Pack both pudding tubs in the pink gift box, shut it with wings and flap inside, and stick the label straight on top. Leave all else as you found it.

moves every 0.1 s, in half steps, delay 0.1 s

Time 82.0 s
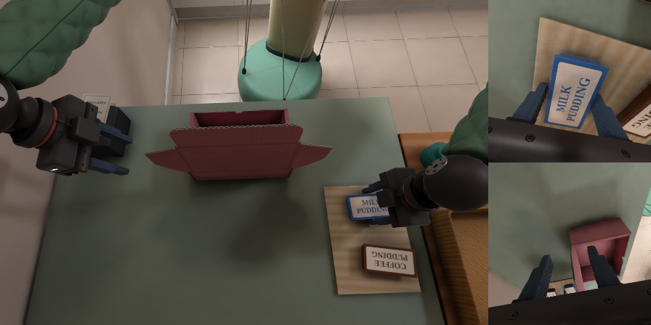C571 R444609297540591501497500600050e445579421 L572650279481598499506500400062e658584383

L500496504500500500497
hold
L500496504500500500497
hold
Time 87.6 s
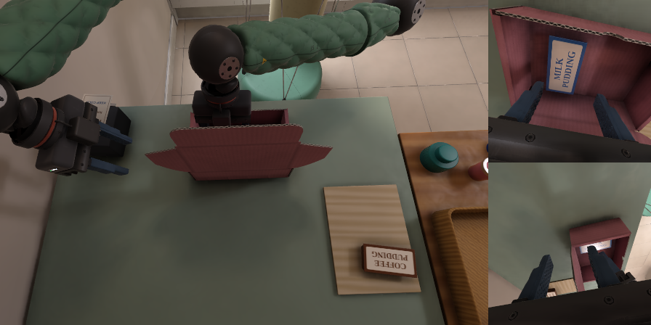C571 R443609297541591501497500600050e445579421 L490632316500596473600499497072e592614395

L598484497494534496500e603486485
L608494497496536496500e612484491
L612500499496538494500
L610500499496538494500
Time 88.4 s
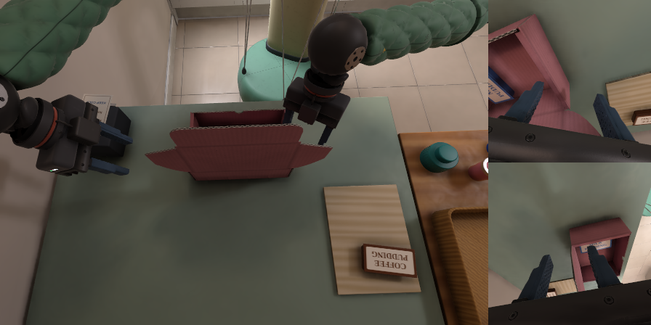C571 R444609297540591501497500600050e445579421 L534630314490595469584491446072e642606396

L581500460500538496500
L574500448502538496500
L564498436504538496500
L552496426504538498500
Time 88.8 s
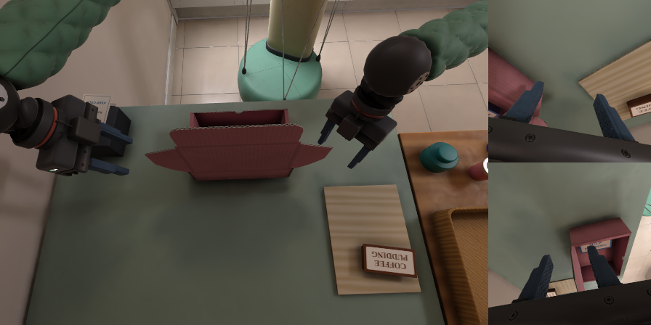C571 R444609297540591501497500600050e445579421 L551631304485595473565489425072e659596395

L549496415506540498500
L545498413506540496500
L545494409506538496500
L545494409506538496500
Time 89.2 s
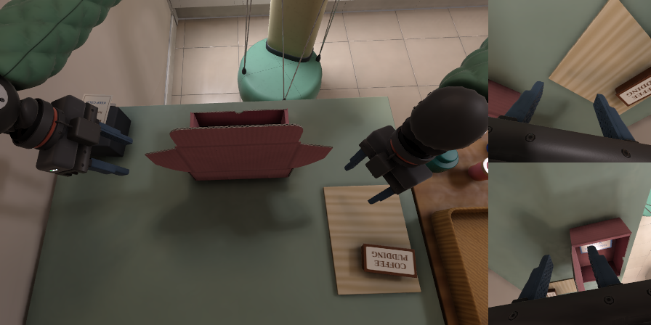C571 R444609297540591502497500600050e445579421 L562632286481597483540492409072e661587388

L545496409506540496500
L545498413506540496500
L547494409504538496500
L545494411504538496500
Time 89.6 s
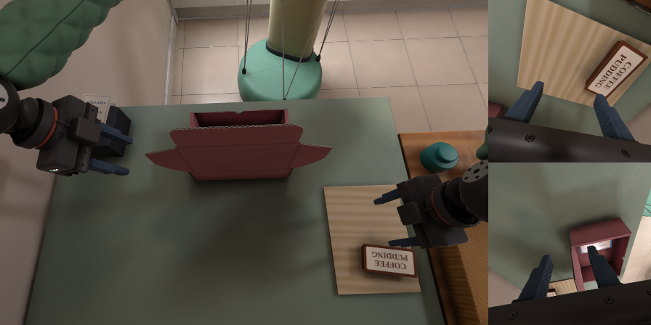C571 R444609297540591502497500600050e445579421 L571632266480598494512496401072e655580377

L545496411506540496500
L536494431504532498500
L517494469
hold
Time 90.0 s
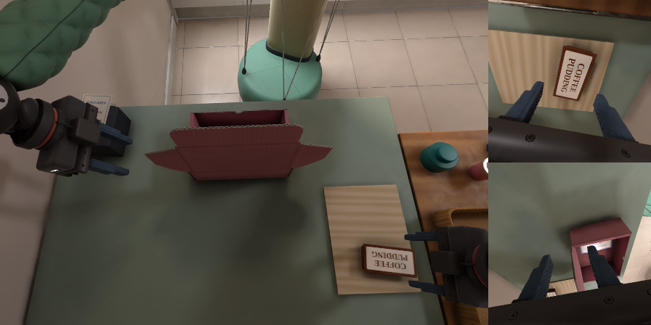C571 R444610297540591502497499600050e445579421 L580632249480598503488500401072e643571366

hold
hold
hold
hold
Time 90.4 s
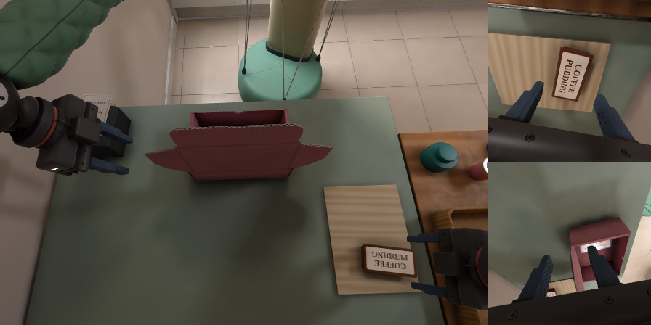C571 R444609298540591501497500600050e445580421 L580631250481598502488500401072e643571366

L498498500
L498498502
hold
hold
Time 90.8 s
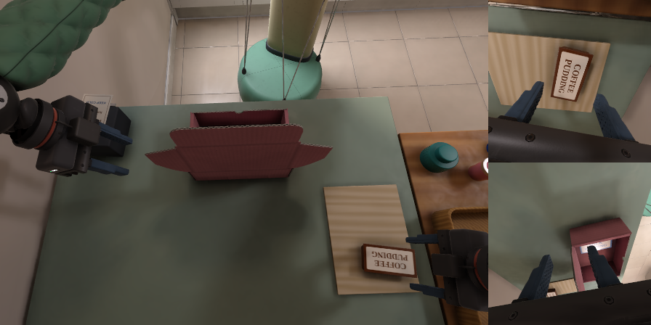C571 R444609297540591502497499600050e445579421 L580632249481598502488500401072e642571366

hold
L490542504
L482584505500500500497
L480584507
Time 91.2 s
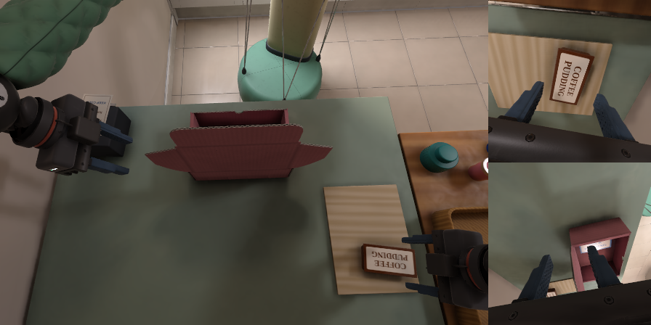C571 R444609298540591501497500600050e445579421 L578638249481598502488500401072e641572366

L488554504500500498497
L492530504498500498497
L496516506498500500497
L500504506500500500497
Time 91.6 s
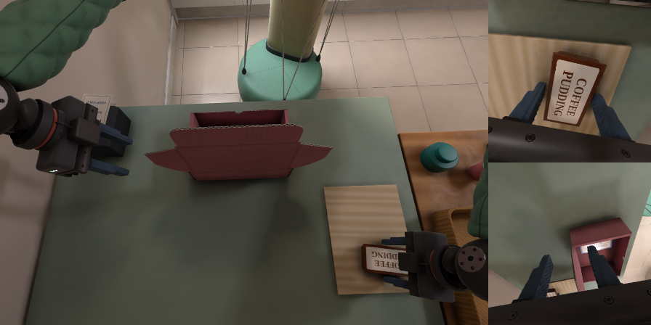C571 R444609297540591502497499600050e445579421 L576650250481598502488500401065e635576366

L500498504500500500497
hold
L498496502500500500497
hold
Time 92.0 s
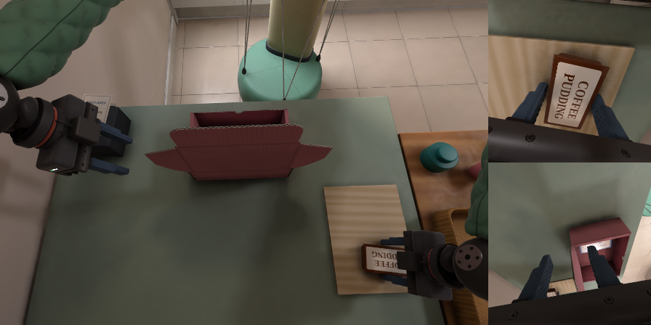C571 R444609297540591501497500600050e445579421 L576650250481598502488500401059e634577367

L498496502500500500497
L500496504
L500496504498500500497
hold
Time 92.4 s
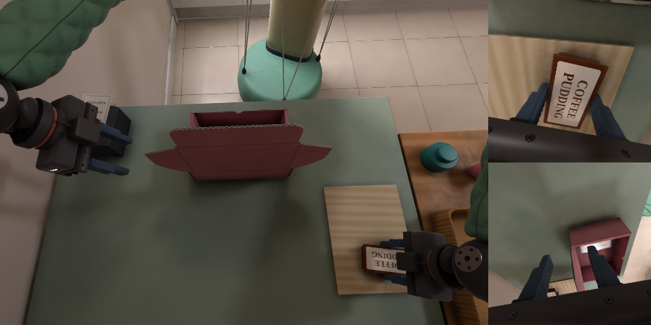C571 R444609297540591502497500600050e445579421 L576650250481598503488500401056e634576366

L500492504500498500497
L500478504500498500497
L498460506500498500497
L491442522498494500497
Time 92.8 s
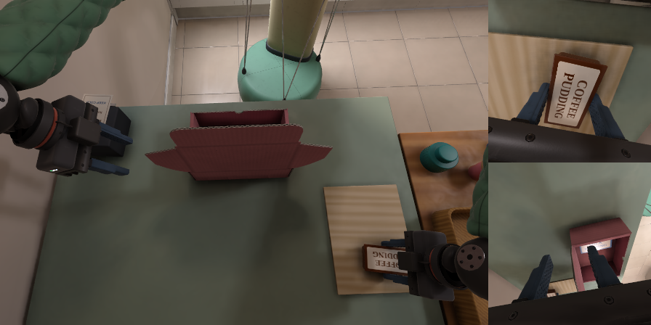C571 R444609297540591502497499600050e445579421 L576648250481598502489500401055e635576367

L483432545496486502497
L472446573496476504497e545516527
L461466593496468504500
L455480603494464504497
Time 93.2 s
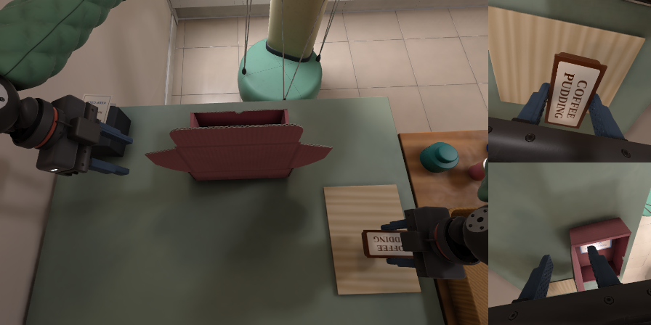C571 R444609297540591502497500600050e445580421 L572637261480598497501497400054e646578371

L455484603494464504500
L457484603496464504497
L455484607496464504500
L457484605494464502500
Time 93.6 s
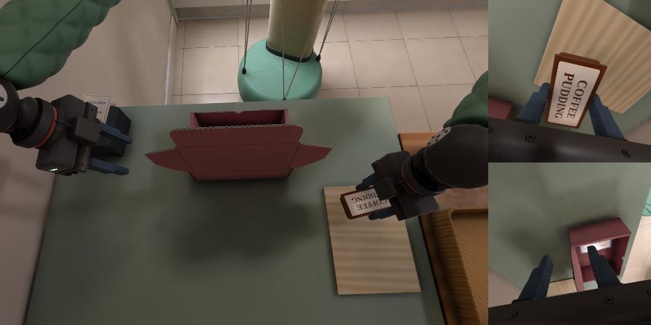C571 R444609297540591502497500600050e445579421 L563635279480597488524493403054e658584382

L455482607494464502500
L455482607494464504500
L457482603494464504497
L455486595496464504500
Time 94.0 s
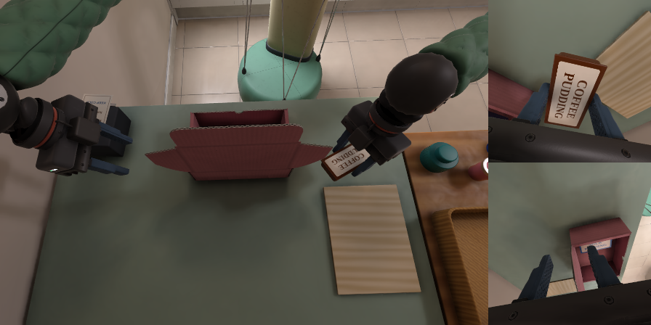C571 R444609297540591502497500600050e445579421 L553631303483596477552489415054e663590392

L451486589496464504500
L450486570496464504500
L446486556498464504500
L443490538498462504500
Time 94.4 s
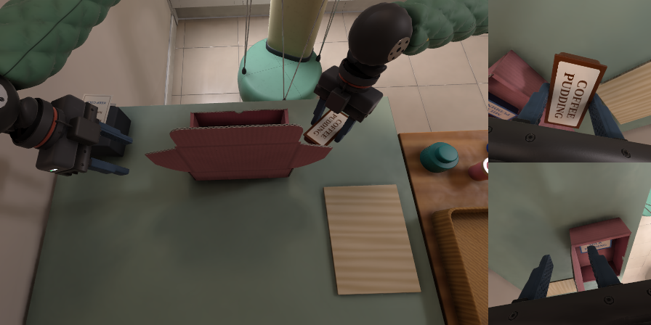C571 R444609297540591502497500600050e445579421 L543629320487595470573489432054e660598398

L437492522500462506500
L434492504500462506500
L434492492500462506500
L432494488500460506500
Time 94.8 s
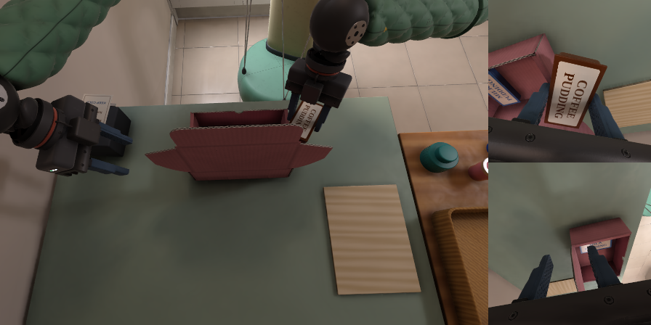C571 R444609297540591502497500600050e445579420 L531628323492594467589492455054e645607399

L432492486500462506500
L432494484500462506500
L432492484500462506500
L432492486500462506500
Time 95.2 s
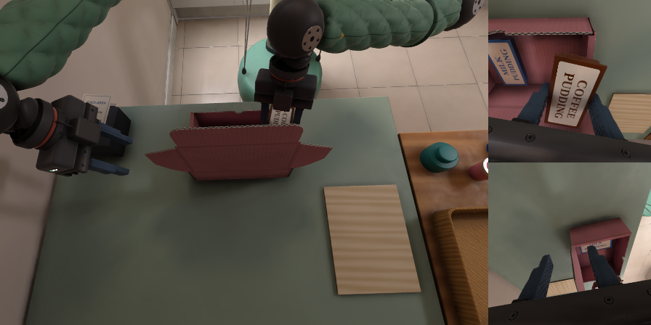C571 R444609297540591502497500600050e445579421 L516627319497594466598496482054e625613398

L436494486500464506500
L458494493500476504500
hold
L502496502
